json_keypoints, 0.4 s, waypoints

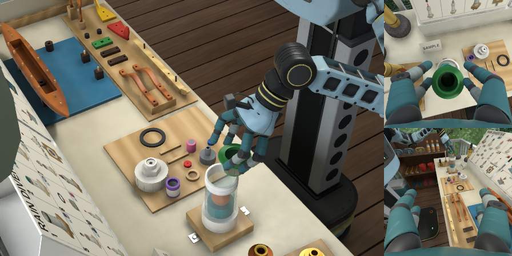R 335 -315 333, 20 89 -41, 97 -23 -2, 112, tips 19 -66 131, 19 66 131, -19 66 131, -19 -66 131. L 519 327 234, 53 -13 -84, -24 -97 0, 56, tips 19 36 131, 19 -36 131, -19 -38 131, -19 38 131. Base. Camera 1014 951 1080, -39 -60 -70, -84 55 0
{"right": {"points": [311.4, -422.1, 381.6, 271.3, -300.1, 334.1, 399.5, -330.3, 330.9], "thumb": [18.6, -65.9, 131.2], "index": [18.6, 65.7, 131.2], "middle": [-18.6, 65.7, 131.2], "ring": [-18.6, -65.7, 131.2]}, "left": {"points": [456.2, 342.9, 335.3, 510.1, 290.0, 234.5, 528.4, 364.0, 234.3], "thumb": [18.6, 36.1, 130.8], "index": [18.6, -36.2, 131.1], "middle": [-18.6, -38.0, 131.1], "ring": [-18.6, 37.9, 131.0]}, "base": [0.0, 0.0, 0.000]}

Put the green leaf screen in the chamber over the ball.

{"right": {"points": [311.0, -422.5, 381.6, 270.8, -300.6, 334.1, 399.0, -330.8, 331.0]}, "left": {"points": [480.9, 337.1, 329.3, 533.8, 283.5, 228.4, 553.6, 357.5, 228.5], "thumb": [18.6, 36.3, 130.8], "index": [18.6, -36.6, 131.1], "middle": [-18.6, -19.1, 128.1], "ring": [-18.6, 17.9, 128.0]}, "base": [-0.1, 0.0, -0.001]}
